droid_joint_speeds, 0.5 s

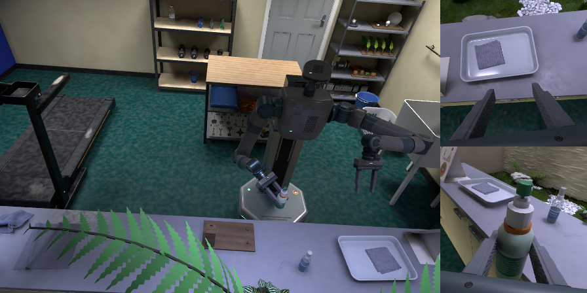R joints -3 14 2 134 -129 70 -27, 528 -131 129, 66 65 -38, 70 -71 0, 52. L joints 91 55 -78 136 -111 96 82, 553 261 289, 49 4 -87, 8 -100 0, 68. Torso joints 685. Base. Camera 1562 -554 1388, -76 3 -65, -2 100 7

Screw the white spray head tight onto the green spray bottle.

[0.00, 0.00, 0.00, 0.00, 0.00, 0.00, 0.00, 0.67, 0.00, 0.00, 0.00, 0.00, 0.00, 0.00, 0.00, 0.47, 0.000, -0.007, 0.054, 0.000]
